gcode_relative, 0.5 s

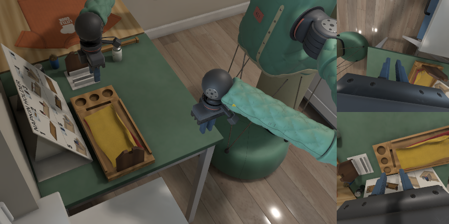R 897 -7 195, 1 0 -100, -1 100 0, 36. L 654 357 183, 1 -1 -100, 100 1 1, 16. Base. Camera 1145 902 1129, -34 -54 -77, -88 46 6

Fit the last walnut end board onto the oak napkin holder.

T1 G91 G1 X0.6 Y-115.1 Z-12.8
